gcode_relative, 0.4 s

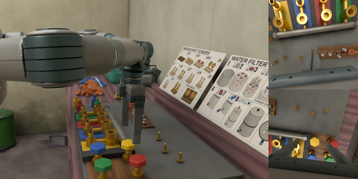R 562 -324 942, -1 0 -100, 0 -100 0, 128. L 670 -108 927, 1 0 -100, 0 100 0, 7. Base. Camera 344 -1045 1277, 29 92 -25, 96 -29 4

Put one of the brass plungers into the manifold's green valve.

T1 G91 G1 X81.5 Y14.7 Z-13.1 A-0.1 B-0.1 C0.0 S47.9
T2 G91 G1 X-55.5 Y67.9 Z25.7 A0.0 B0.0 C0.0 S0.0
